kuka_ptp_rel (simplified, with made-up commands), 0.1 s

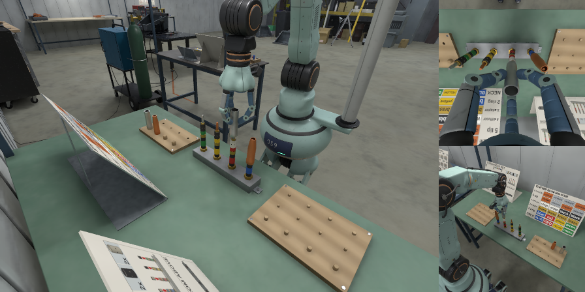R joints -5 3 108 -1 60 -55, 403 36 212, 1 0 -100, 49 87 0, 19, tips 0 -18 146, 15 8 146, -15 8 146. Torso joints 251. Base. Camera 833 404 496, -59 -58 -56, -71 70 2

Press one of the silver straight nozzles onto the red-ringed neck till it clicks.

PTP_REL {A1 0.02, A2 0.05, A3 0.46, A4 0.00, A5 -0.52, A6 -0.01}
GRIP(4.2)
